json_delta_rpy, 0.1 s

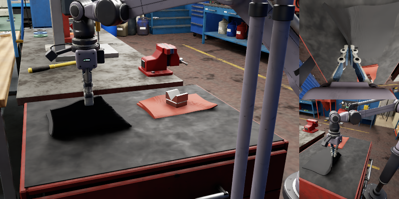R 487 363 110, 5 -1 -100, 100 -9 5, 3. Camera -351 478 411, 89 -31 -34, -33 -94 0

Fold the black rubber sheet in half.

{"arm": {"position": {"x": 12.8, "y": -0.7, "z": 7.9}, "rotation": {"roll": 0.1, "pitch": 0.9, "yaw": 0.9}, "grip": 0.00}}
